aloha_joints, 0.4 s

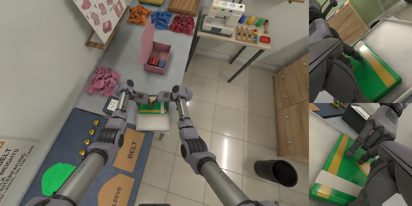R joints 27 -10 59 38 -76 -83, 533 -39 827, 4 18 -98, 17 97 18, 61, tips 15 -6 124, 25 96 125, 5 44 74, -11 40 66, -27 38 60. L joints 35 -7 46 42 -87 -100, 516 61 827, -3 -18 -98, 16 97 -18, 61, tips 15 6 124, 25 -96 126, 5 -44 74, -11 -40 66, -27 -37 60. Torso joints 567. Base. Head 0 69. Camera 216 0 1654, 36 0 -93, 0 -100 0
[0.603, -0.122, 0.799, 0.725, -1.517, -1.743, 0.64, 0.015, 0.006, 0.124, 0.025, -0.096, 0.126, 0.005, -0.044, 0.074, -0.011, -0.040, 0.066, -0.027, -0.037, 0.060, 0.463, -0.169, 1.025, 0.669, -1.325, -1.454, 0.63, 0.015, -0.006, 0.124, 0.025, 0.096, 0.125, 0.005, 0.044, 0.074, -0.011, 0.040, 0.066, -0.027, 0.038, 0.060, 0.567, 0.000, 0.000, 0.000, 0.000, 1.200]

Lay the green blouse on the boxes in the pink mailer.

[0.577, -0.126, 0.888, 0.721, -1.565, -1.702, 0.48, 0.014, -0.001, 0.124, 0.025, -0.096, 0.126, 0.005, -0.044, 0.075, -0.011, -0.040, 0.067, -0.027, -0.038, 0.060, 0.449, -0.176, 1.086, 0.658, -1.362, -1.422, 0.47, 0.016, 0.003, 0.126, 0.025, 0.096, 0.125, 0.005, 0.043, 0.074, -0.011, 0.040, 0.067, -0.027, 0.038, 0.060, 0.567, 0.000, 0.000, 0.000, -0.002, 1.200]
